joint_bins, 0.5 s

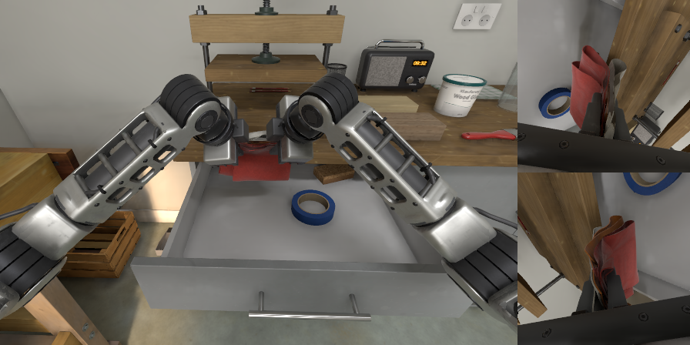R joints 60 15 -44 93 33 -84 -49, 600 -34 209, 67 27 -69, -71 -3 -70, 10. L joints 61 17 -47 96 32 -86 -41, 595 46 209, 69 -21 -69, 71 3 70, 10. Torso joints 342. Base. Head 0 35. Camera 128 0 472, 82 0 -57, 0 -100 0

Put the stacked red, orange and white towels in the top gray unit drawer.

123 121 123 85 129 165 106 13 120 122 121 92 119 160 120 11 128 128 128 128 128 128
